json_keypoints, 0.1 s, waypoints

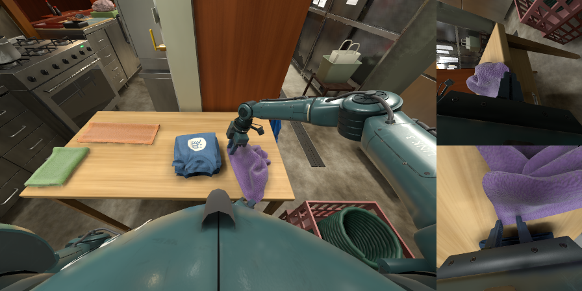R 531 -56 821, -6 25 -97, -98 -20 1, 29. L 291 -117 807, 59 -63 -50, -35 36 -87, 3. Base. Head 0 49. Camera 107 0 1330, 66 0 -75, 0 -100 0
{"right": {"points": [539.0, -86.3, 936.5, 555.4, -51.2, 820.3, 507.5, -61.1, 820.9]}, "left": {"points": [220.1, -40.8, 867.3, 287.4, -112.5, 797.6, 295.3, -120.6, 817.3]}, "base": [0.0, 0.0, 0.000], "head": [0.001, 0.851]}

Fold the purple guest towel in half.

{"right": {"points": [537.9, -84.8, 932.1, 555.1, -49.7, 816.1, 507.2, -59.5, 816.3]}, "left": {"points": [220.2, -41.7, 868.8, 287.6, -112.9, 798.8, 295.2, -120.4, 816.8]}, "base": [-0.1, 0.0, 0.000], "head": [0.015, 0.848]}
